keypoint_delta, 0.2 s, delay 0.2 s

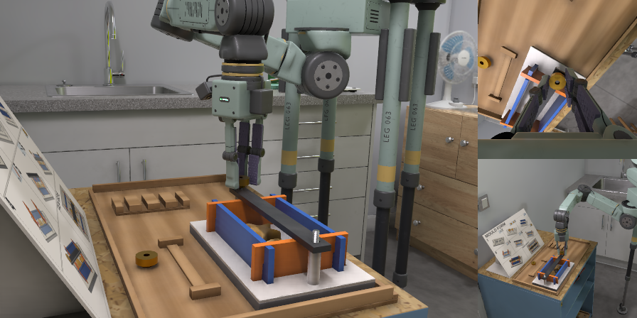R 7 195 753, 0 100 0, 61 0 79, 27. Base. Camera 1095, 0 22 98, 100 -2 0

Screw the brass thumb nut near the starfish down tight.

R500499499511500478488500522 B500500500
